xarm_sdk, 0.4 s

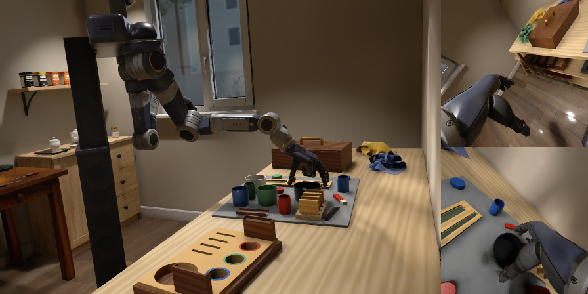R 554 -343 70, 0 0 -100, 79 -61 0, 96, tips 15 -11 123, 24 104 125, 6 105 125, -10 40 67, -22 39 60. L 306 335 264, 0 0 -100, -97 -25 0, 96, tips 15 12 123, 21 -106 124, 4 -106 125, -13 -107 122, -28 -104 102. Base. Camera -69 -1398 432, 29 94 -18, 95 -31 -9
right.set_servo_cartesian([554.2, -343.3, 70.3, 179.9, -0.2, 52.6])
right.set_gripper_position(850)
right.move_thumb(15.1, -11.1, 123.4)
right.move_index(23.7, 104.1, 124.8)
right.move_middle(6.0, 104.9, 125.3)
right.move_ring(-10.2, 39.8, 66.5)
right.move_little(-21.6, 38.9, 60.1)
left.set_servo_cartesian([306.2, 334.8, 263.5, 179.9, 0.0, -75.7])
left.set_gripper_position(850)
left.move_thumb(15.0, 12.0, 123.1)
left.move_index(21.1, -105.7, 124.2)
left.move_middle(4.0, -106.2, 125.3)
left.move_ring(-12.6, -106.9, 121.5)
left.move_little(-28.2, -104.4, 102.2)
base.move(0.0, 0.0, 0.0)

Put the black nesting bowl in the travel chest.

right.set_servo_cartesian([554.5, -343.5, 59.5, 179.9, -0.1, 52.6])
right.set_gripper_position(760)
right.move_thumb(15.2, -4.2, 124.5)
right.move_index(23.6, 101.3, 124.8)
right.move_middle(6.0, 98.9, 125.3)
right.move_ring(-10.2, 39.9, 66.0)
right.move_little(-20.6, 38.9, 59.1)
left.set_servo_cartesian([306.1, 334.7, 263.6, 179.9, 0.0, -75.7])
base.move(-0.1, 0.0, 0.0)
